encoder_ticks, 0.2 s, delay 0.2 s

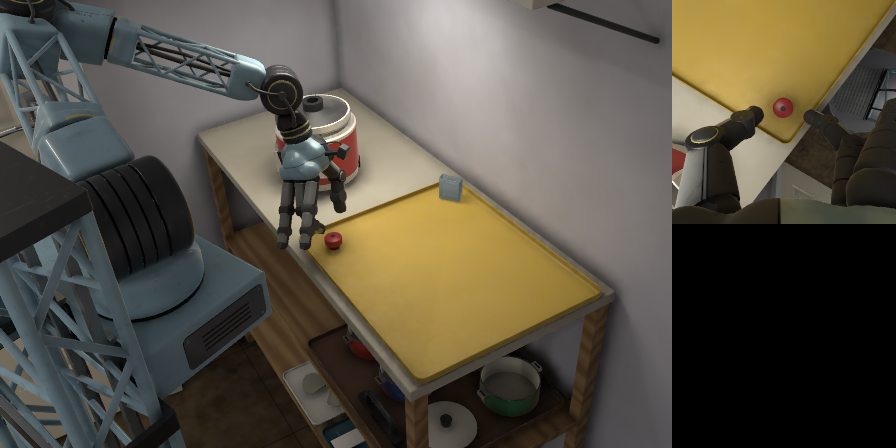R joints -78 74 -70 125 75 52 132, 550 130 90, 5 -28 -96, -98 -19 0, 55, tips 0 -40 176, 30 125 157, 0 38 178, -30 122 159. Torso joints 584. Camera -299 -736 949, 57 57 -59, 66 -75 -8
1166,2884,1252,3466,2899,2635,3554,55,0,-40,176,30,125,157,0,38,178,-30,122,159,584

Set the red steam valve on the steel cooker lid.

1175,2891,1270,3463,2916,2623,3544,55,0,-41,176,30,125,157,0,38,178,-30,126,156,584
